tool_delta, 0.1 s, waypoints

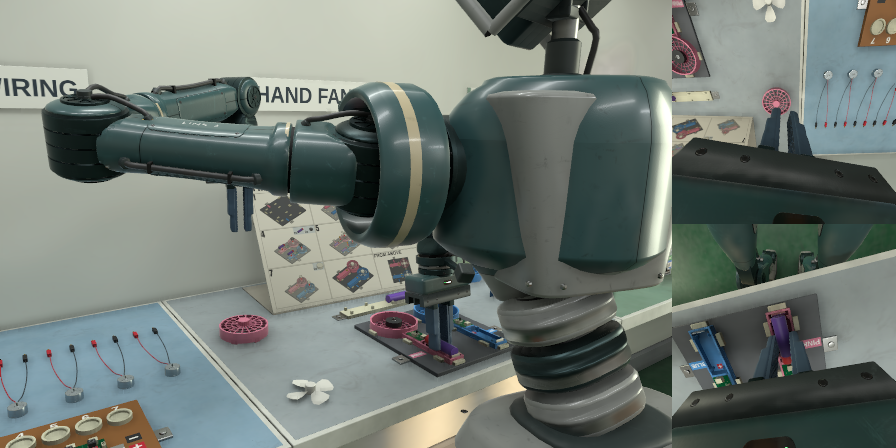R 184 386 840, 7 99 -12, -84 -1 -55, 17. L -159 185 859, 0 100 1, -95 0 -31, 12. Base. Camera 417, 0 21 98, 100 -1 0

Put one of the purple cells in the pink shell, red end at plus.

R500500501500499501496 L500500500 B500500500
